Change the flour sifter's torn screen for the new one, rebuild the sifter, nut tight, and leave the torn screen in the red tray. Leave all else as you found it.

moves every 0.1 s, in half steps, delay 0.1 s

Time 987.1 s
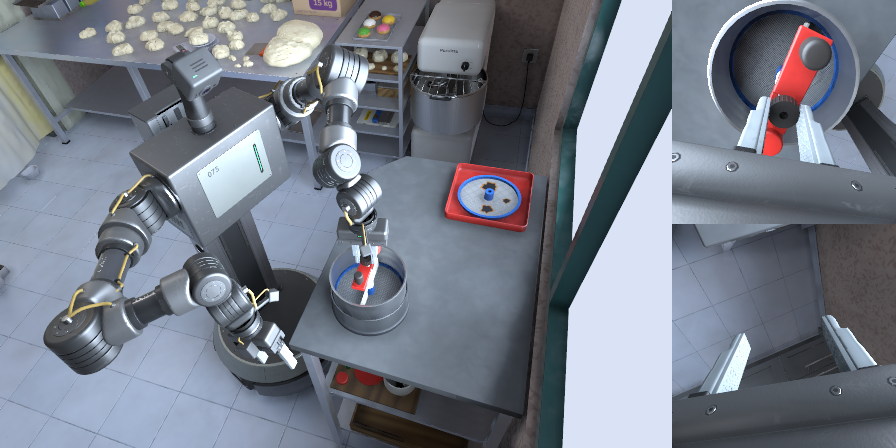C548 R438741358529594485588467465075e365674342 L491723413500600500403500526028e485633476

L501502503500628500500e500500500
L501502503500628500500e501502498
L501502503502628501500e504504498
L501502503502620501500
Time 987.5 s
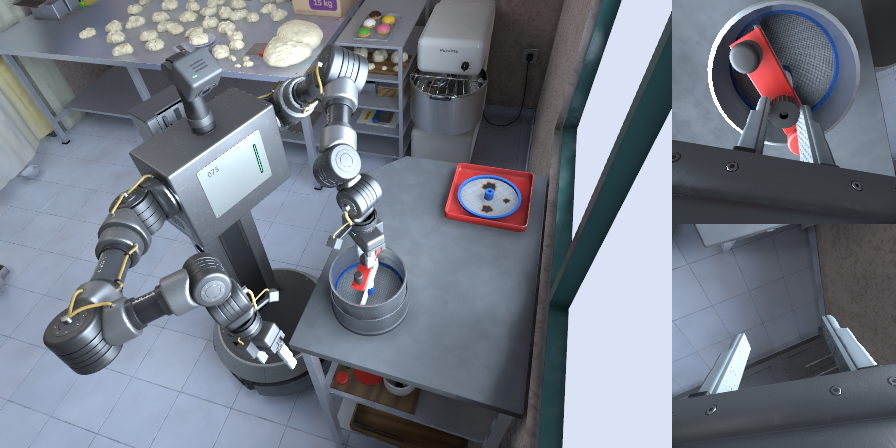C548 R438741358529594485588467465075e365674342 L491723413500600500449500586028e485633476

L502502501500580500500
hold
hold
hold
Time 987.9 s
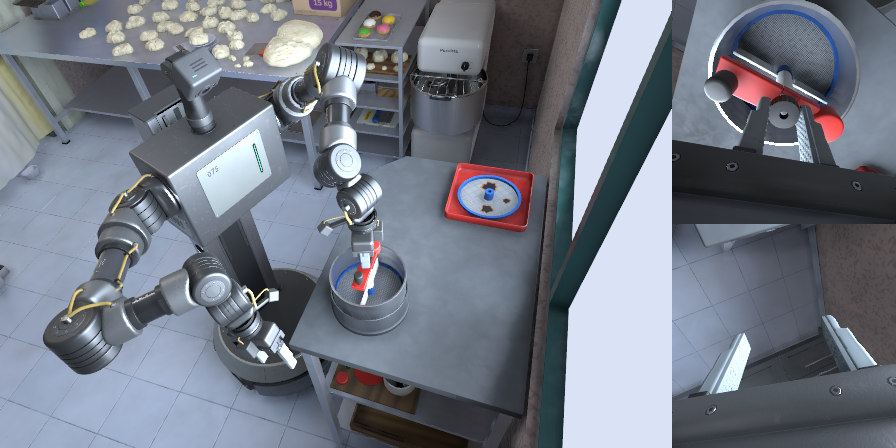C548 R438741358529594485588467465075e365674342 L491723413500600500504500600028e484632476

L502502501500500500510
L502502501500500500507
hold
hold
L500500500500472500500
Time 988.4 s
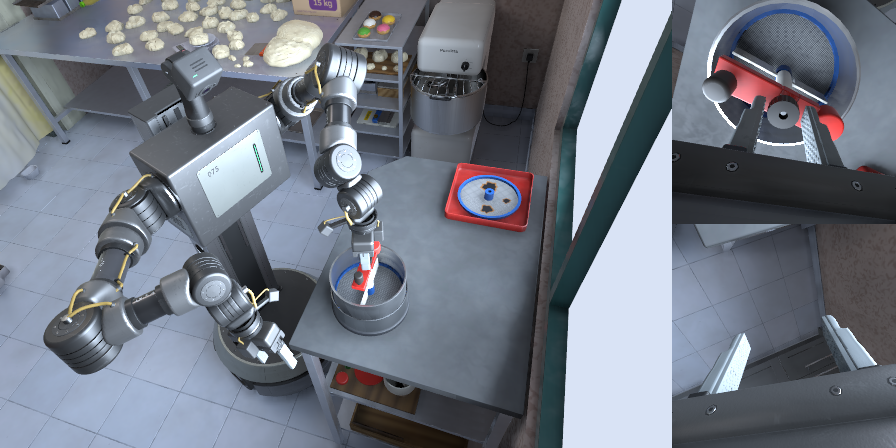C548 R438741358529594485588467465075e365674342 L491723413500600500505500600037e484632476

L500498500500428500500
L500500500500392500500
L500500500500380500500
L500500500500378500500
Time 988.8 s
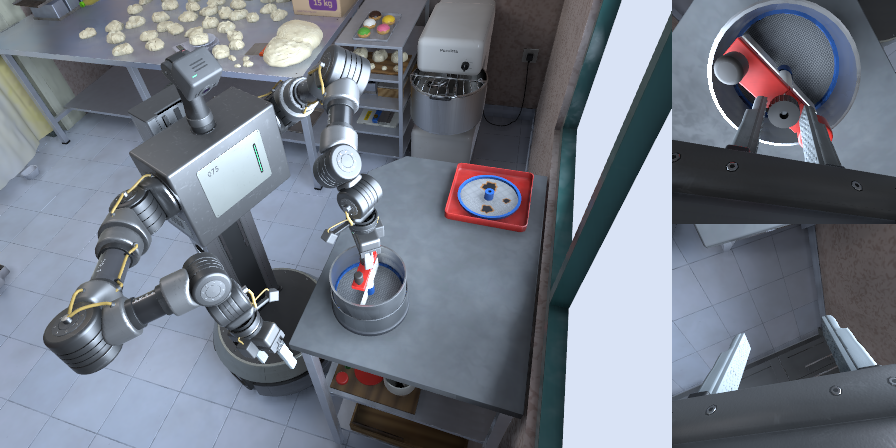C548 R438741358529594485588467465075e365674342 L491723413500600500474500596035e486635476

L500498500500376500500
L499500502500378500500
L499500502500378500500
L500500500500378500500e509514496
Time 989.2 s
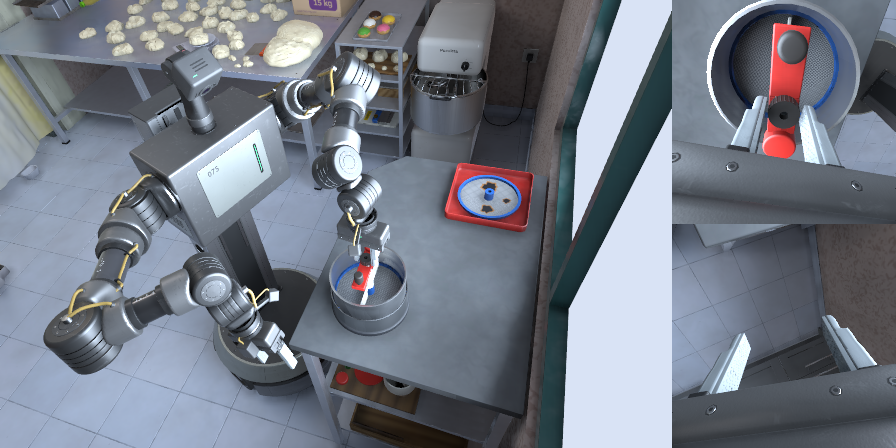C548 R438741358529594485588467465075e365674342 L491723413500600500406500534035e491640476

L500500500500378500500e502506497
L500500500500378500500e499502497
L499500502500378500500e498500499
L500500500500378500500e497498498
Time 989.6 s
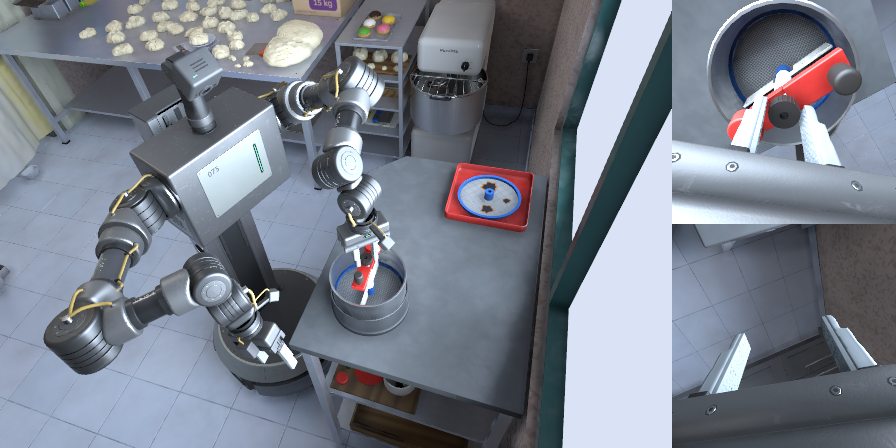C548 R438741358529594485588467465075e365674342 L491723413500600500408500462035e492642475

L500500500500378500500e498500499
L500498500500378500500e498498499
L499500502500376500500e500500500
L499498502500378500500e501502498
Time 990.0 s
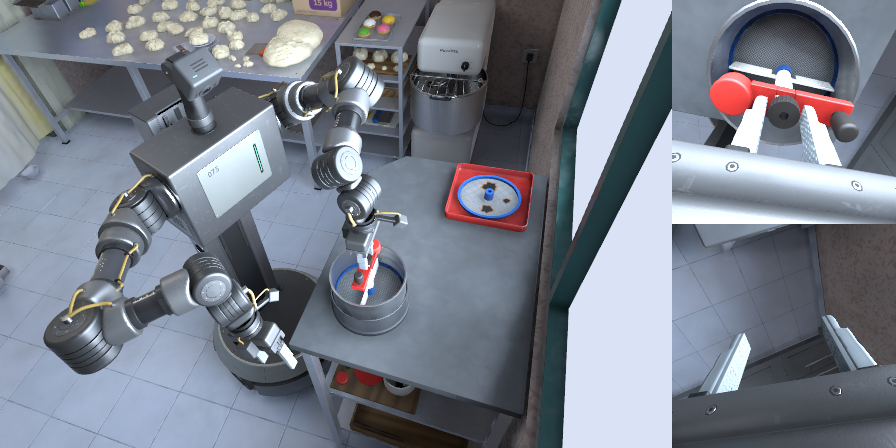C548 R438741358529594485588467465075e365674342 L491723413500600500478500402035e492642475

L499500502500376500500e498500499
L500500500500376500500e497498498
L500500500500376500500e498500499
L500498500500378500500e500500500
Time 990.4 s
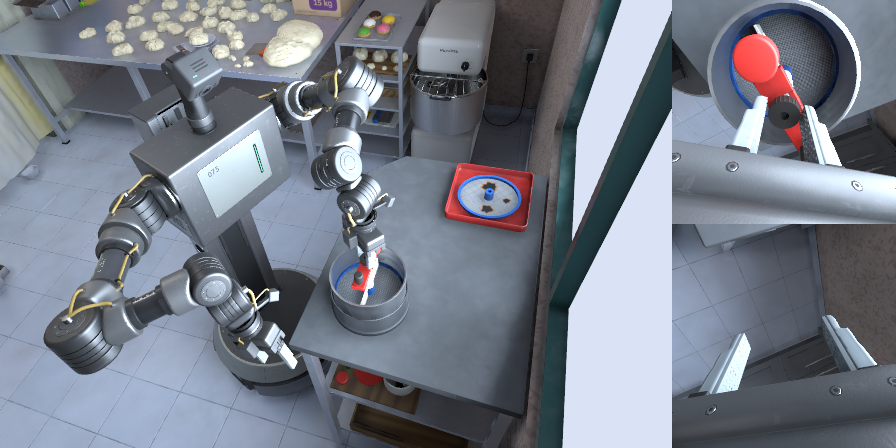C548 R438741358529595485588467465075e365674342 L491723413500600500559500419035e492641475

L500500500500378500500e500502500
L502500501500378500500e501502498
L500500500500378500500e500500500
L500498500500402500482
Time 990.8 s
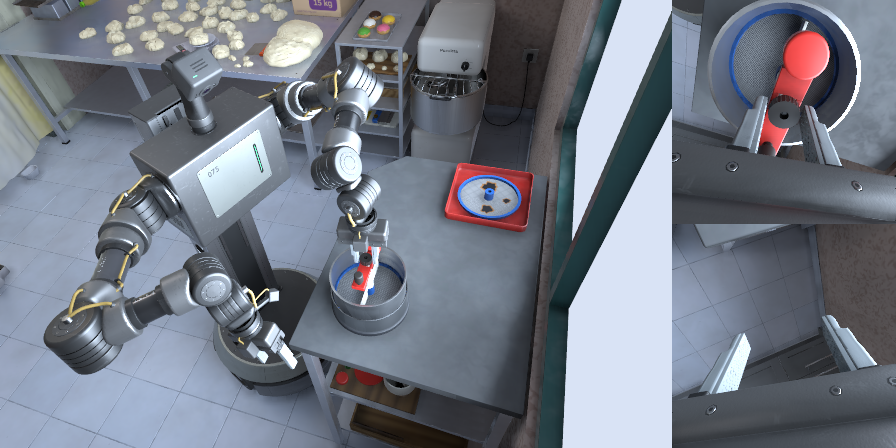C548 R438741358529594485588467465075e365674342 L491723413500600500598500481035e492642475

L499500502500446500500
hold
hold
hold
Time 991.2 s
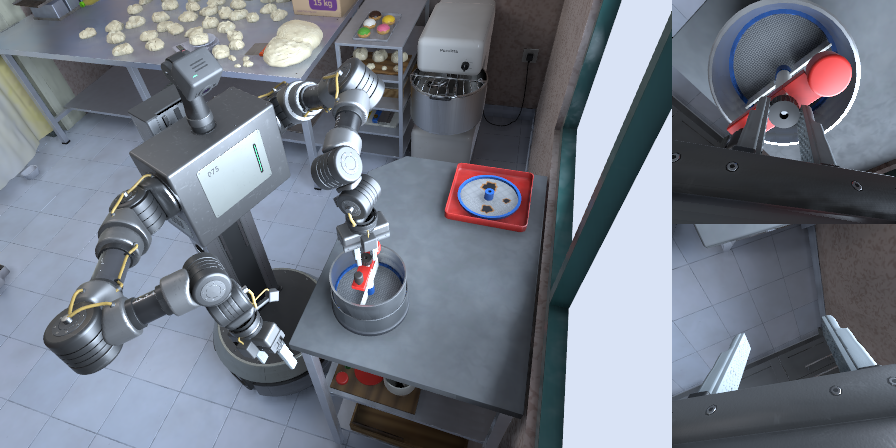C548 R438741358529594485588467465075e365674342 L491723413500600500594500535028e492642475

hold
L500500500500528500500e493490503
L500500500500574500500
L500500500500610500500
L500500500500624500500e480474507
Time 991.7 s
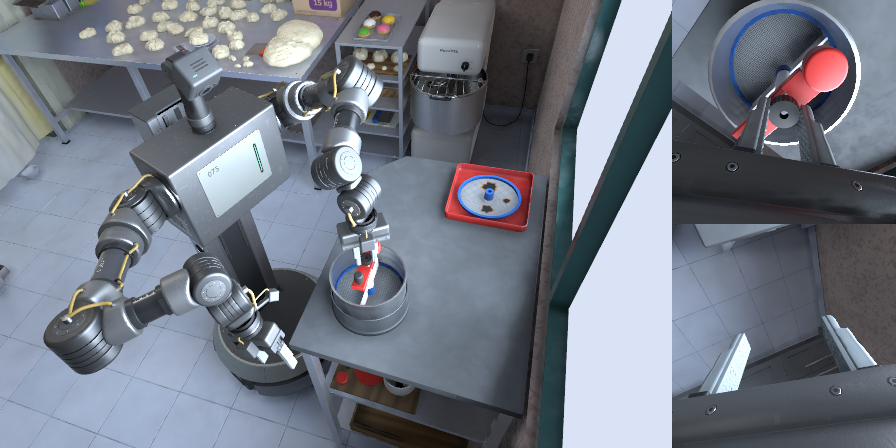C548 R438741358529594485588467465075e365674342 L491723413500600500599500514028e491641475

L500500500500626500500
L500500500500628500500
L500500500500628500500e476474502
L500500500500628500500e483482501
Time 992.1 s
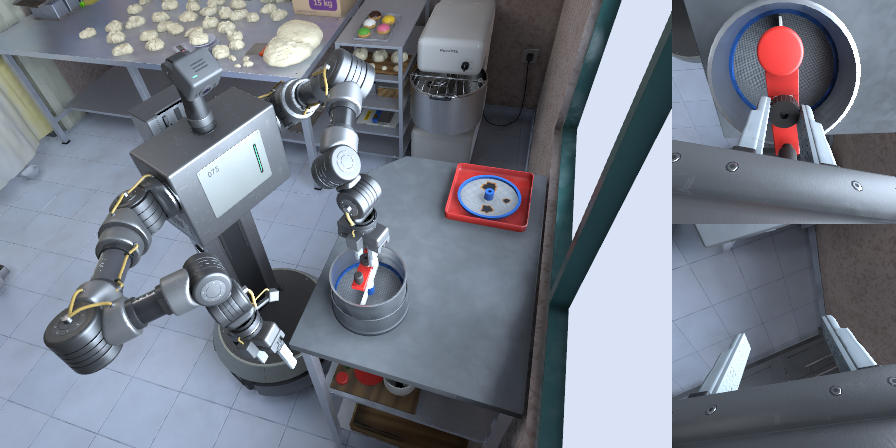C548 R438741358529594485588467465075e365674342 L491723413500600500575500433028e487636476

L500500500500628500500e490490501
L499500502500626500500e497498501
L499500502500628500500e500500500
L499500502502628501500e501502498
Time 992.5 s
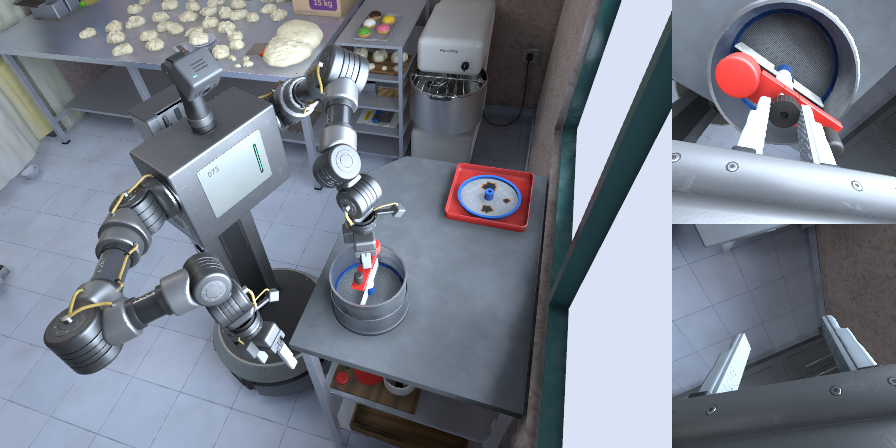C548 R438741358529594485588467465075e365674342 L491723413500600500495500400028e485633476

L499500502500628500500e501500498
L499500502500628500500e501502498
L499500502500628500500e498500499
L499500502500626500500e498500499
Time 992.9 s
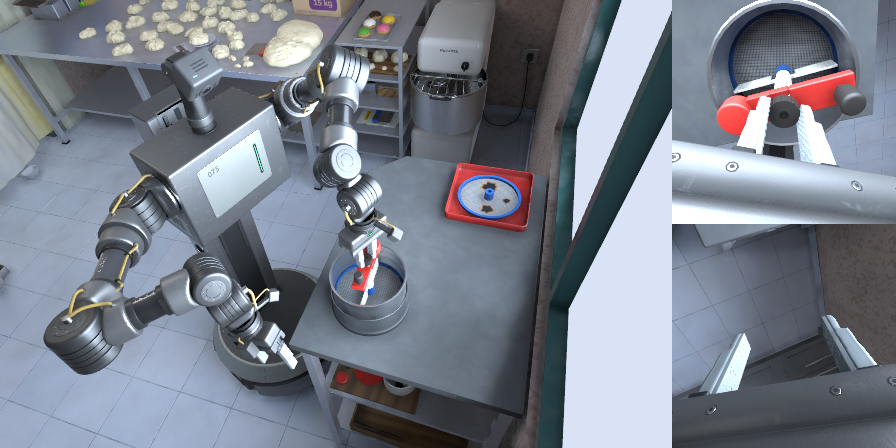C548 R438741358529594485588467465075e365674342 L491723413500600499420500440028e485633476

L499500502500628500500e498498499
L499500502500626500500e499500497
L499500502500628500500e501502498
L499500502500626500500e501502498
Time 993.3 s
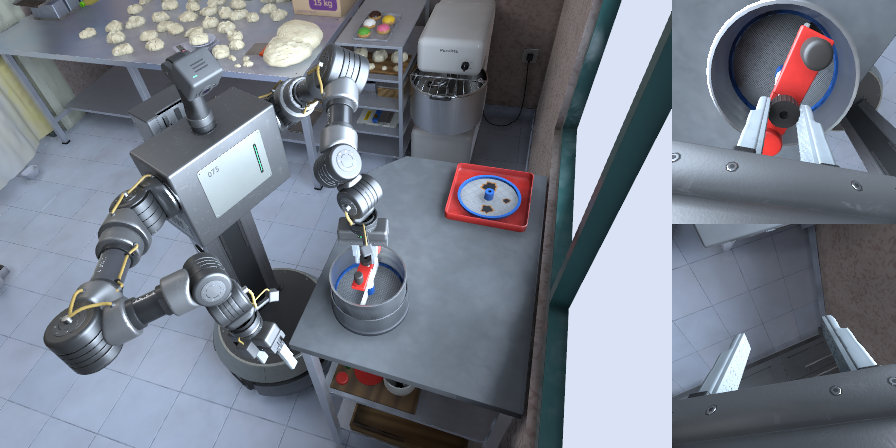C548 R438741358529594485588467465075e365674342 L491723413500600500401500513028e485633476

L501500503500628500500e498500499
L501500503500628500500e498498499
L502500501500628500500e499502497
L502500501500628500500
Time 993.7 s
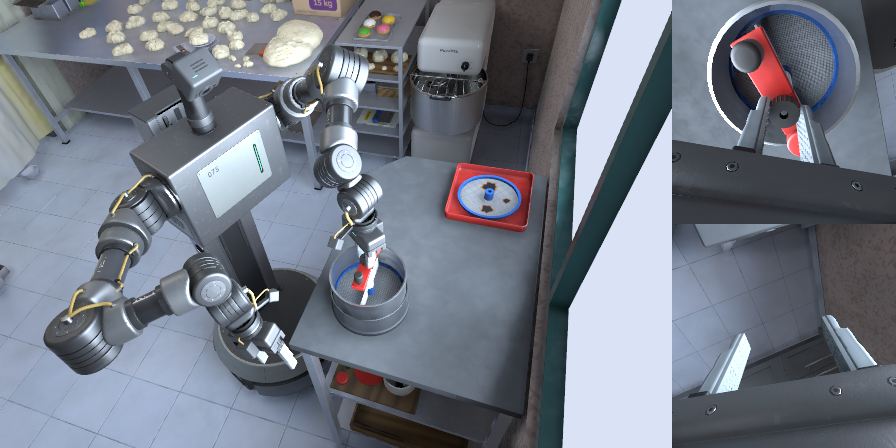C548 R438741358529594485588467465075e365674342 L491723413500600500457500590028e485633476

L502500501500600500500
L502500501500554500500
L502500501500516500500
hold
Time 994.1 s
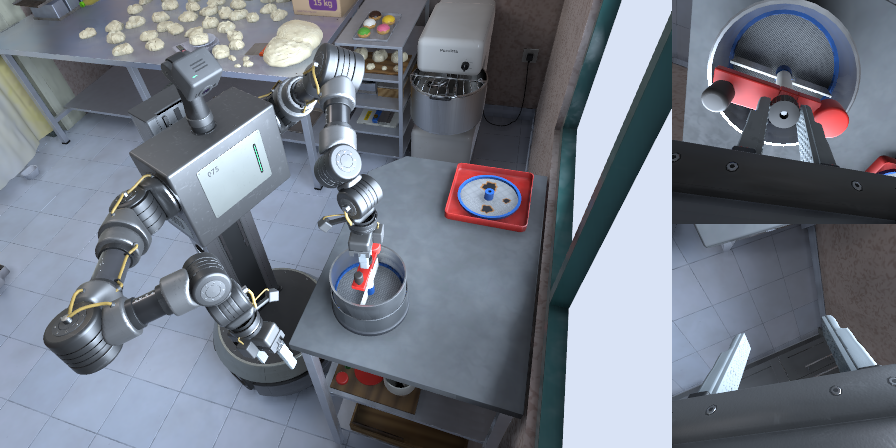C548 R438741358529594485588467465075e365674342 L491723413500600500522500597028e483632476

hold
L502500501500500500510
L502500501500500500506
hold
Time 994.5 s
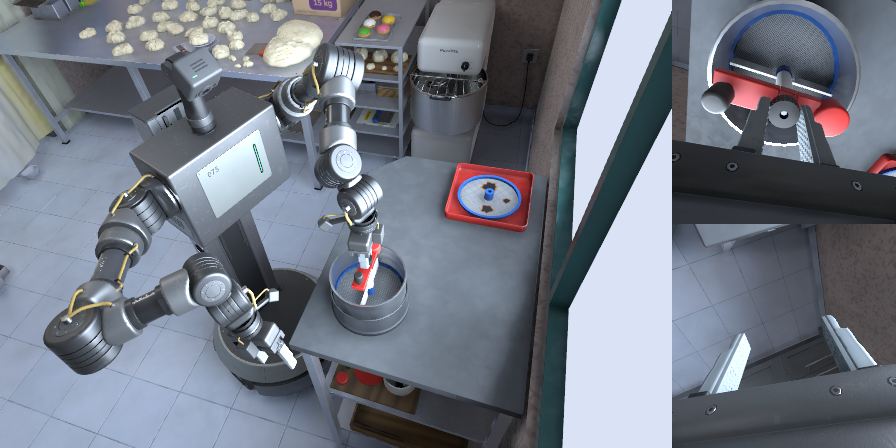C548 R438741358529594485588467465075e365674342 L491723413500600500523500597028e483632476

hold
L497500501500474500500
L497500501500428500500
L500500500500390500500
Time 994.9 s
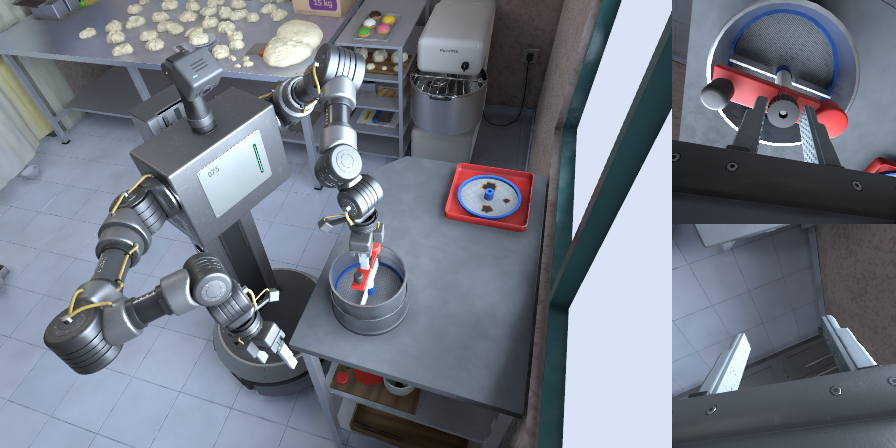C548 R438741358529594485588467465075e365674342 L491723413500600500518500598034e483632476

L503500499500374500500
L500500500500372500500
L500500500501374498500
L497500501501374498500
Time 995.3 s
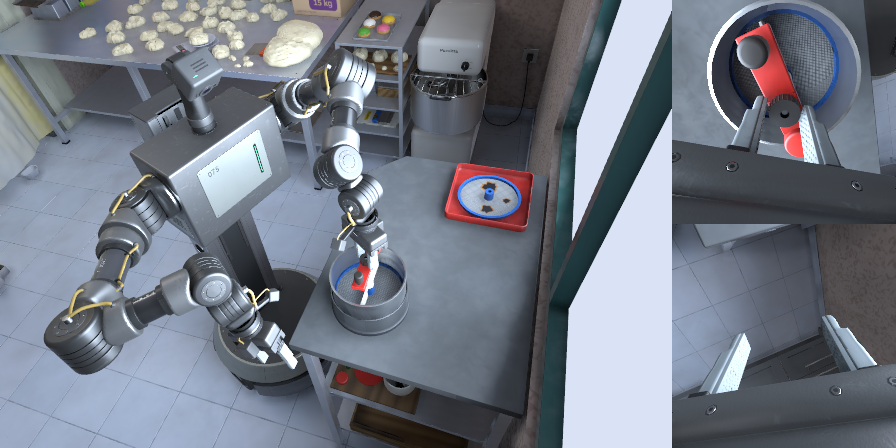C548 R438741358529594485588467465075e365674342 L491723413499600500433500574034e488636476

L497500501500374500500
L500500500500374500500
L502500501500374500500e510512499
L500500500500374500500e500500500
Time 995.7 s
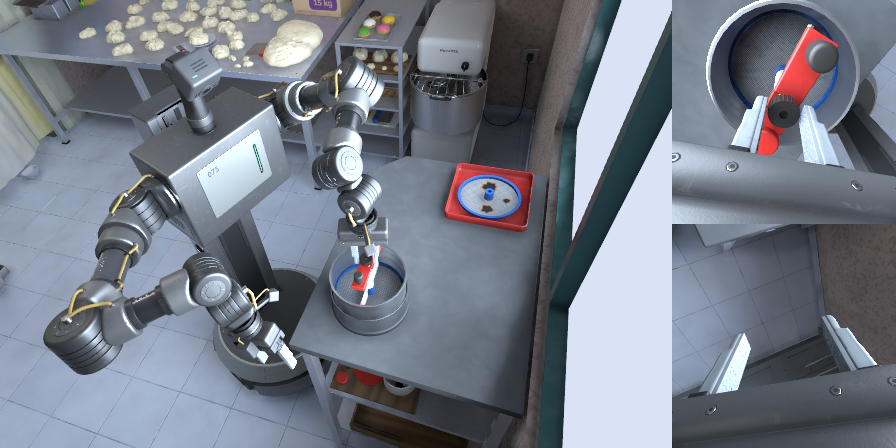C548 R438741358529594485588467465075e365674342 L491723413500600500400500506034e492642475

L500500500501372498500e496496500
L499500502500372500500e498498499
L500500500500372500500e500498500
L500500500500374500500e499498502
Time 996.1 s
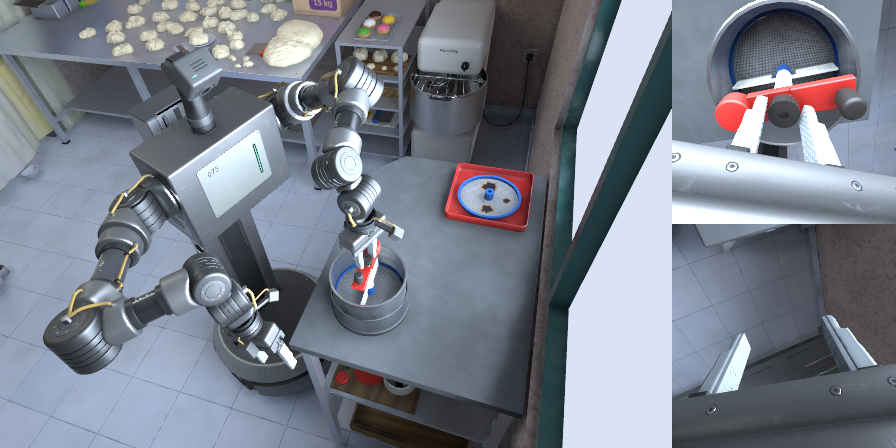C548 R438741358529594485588467465075e365674342 L491723413500600500440500420034e492642475

L500500500500374500500e498500499
L499500502500372500500e500502500
L499498502500372500500e498498499
L500500500500374500500e498498499
